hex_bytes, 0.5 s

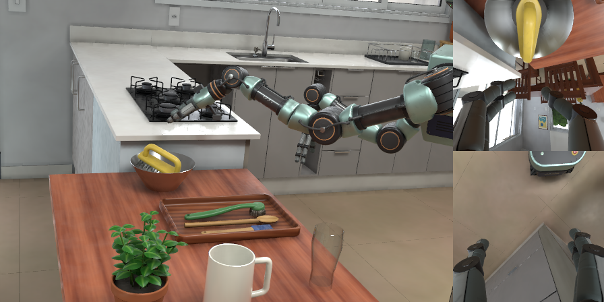R 367 668 2065, 0 100 0, -44 0 -90, 126, tips 0 -75 146, 12 74 147, -12 74 147. L -119 482 1745, -76 63 15, -20 -2 -98, 41, tips 0 30 145, 12 -29 147, -12 -29 147. Camera 721, 3 31 95, 100 -9 0

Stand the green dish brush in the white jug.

800800800800800800000800800800800800800800800800A99A7C79374FAFA644AC3800800800800800800800800800
